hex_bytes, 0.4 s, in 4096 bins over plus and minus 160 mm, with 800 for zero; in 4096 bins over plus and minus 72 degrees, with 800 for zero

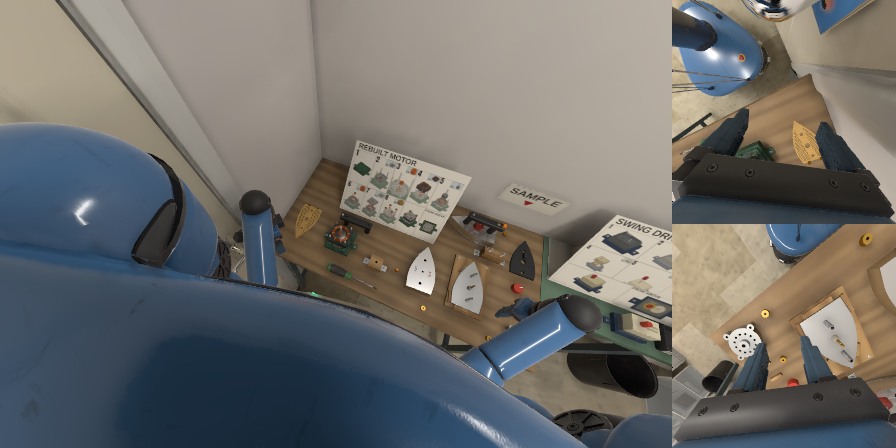R 520 764 63, 0 100 1, -64 -1 76, 46. L -208 746 327, 1 100 0, -47 0 88, 94. Base. Camera 903, 0 89 46, 100 0 0

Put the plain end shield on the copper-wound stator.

6AF4089A37F580690383480080080080080080000A800800800
